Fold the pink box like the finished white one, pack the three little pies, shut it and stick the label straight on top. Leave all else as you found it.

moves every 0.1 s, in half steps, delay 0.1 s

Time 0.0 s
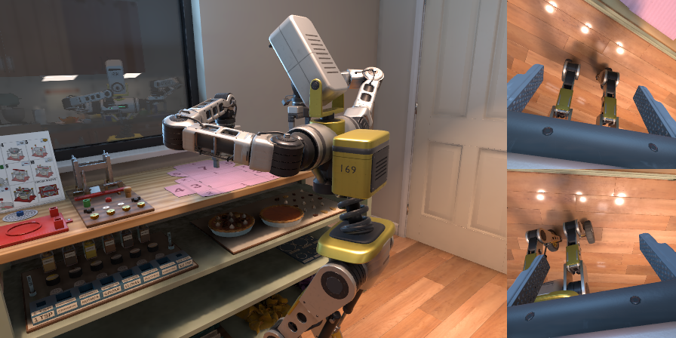C516 R548570600500600500561500579110e620516607 L477582550500600500561500580110e451541484

hold
R500494500 L500494500
R500480500e500482500 L500480500e500482500
R500464500e500464500 L500464500e500464500
R500458500e500456500 L500458500e500456500
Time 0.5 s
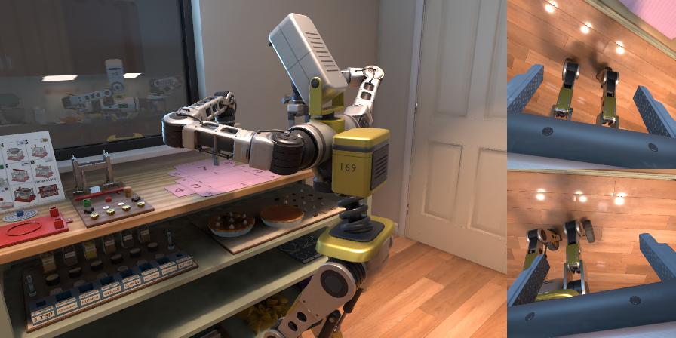C516 R548567600500600500561500579110e620514607 L477579550500600500561500580110e451540484

R500464500e501460502 L500464500e500460500
R500476500e501472502 L500476500e500474500
hold
hold
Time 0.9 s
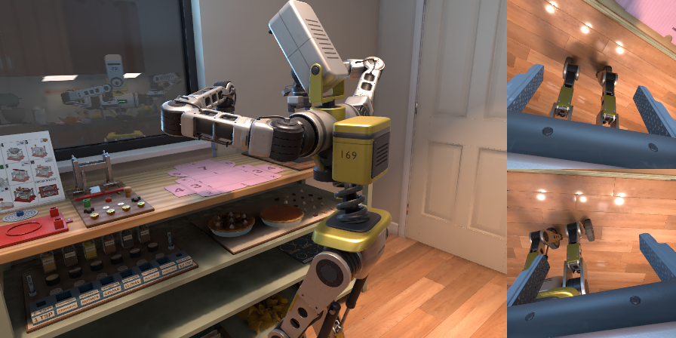C516 R548560600500600500561500579110e620506607 L477572550500600500561500580110e451532484

hold
hold
hold
B500500491
B500500475
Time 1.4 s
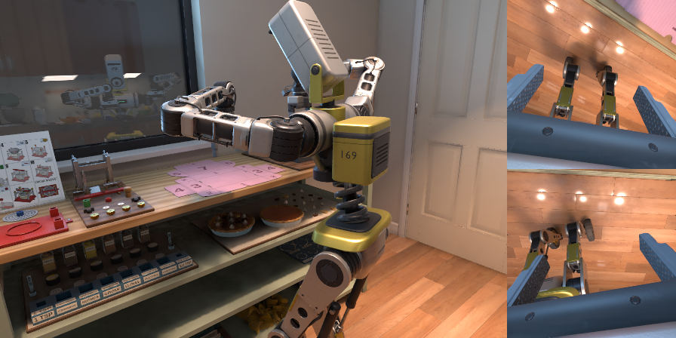C516 R548560600500600500561500579110e620506607 L477572550500600500561500579110e451532484

B500500458
R503500501 L503500503 B500500445
R503500501 B500500439
B500500440
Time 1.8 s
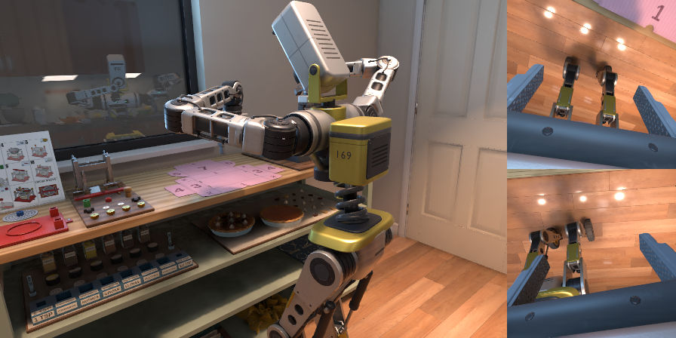C516 R562560602500600500571500570110e631506600 L484572562500600500571500570110e450532497

B500500448
B500500462
L497500499 B500500480
R497500499 B505500495
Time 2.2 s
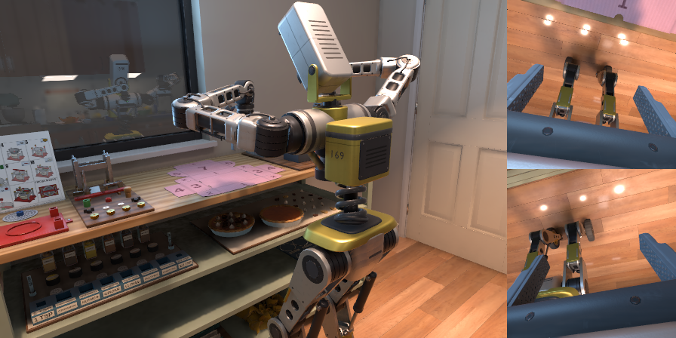C516 R576560601500600500580500560110e646506589 L494572572500600500580500560110e451532515

B518500501
B534500501
B546500501
L497502503 B549500500
